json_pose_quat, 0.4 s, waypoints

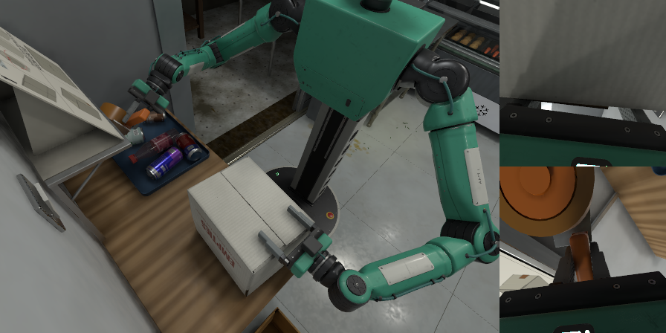R 642 -370 1076, 88 17 -43, -45 54 -71, 22. L 569 162 1075, -6 -100 -3, 100 -6 0, 94. Base. Camera 855 268 1667, -48 -37 -79, -69 72 9
{"right": {"position": [0.642, -0.370, 1.076], "rotation": [0.498, -0.440, 0.723, -0.186], "gripper": 0.022}, "left": {"position": [0.569, 0.162, 1.075], "rotation": [0.477, 0.523, 0.491, -0.508], "gripper": 0.094}, "base": [0.000, 0.000, 0.000]}

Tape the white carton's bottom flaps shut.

{"right": {"position": [0.623, -0.359, 1.133], "rotation": [0.526, -0.299, 0.796, 0.005], "gripper": 0.000}, "left": {"position": [0.570, 0.158, 1.065], "rotation": [0.464, 0.538, 0.478, -0.516]}}
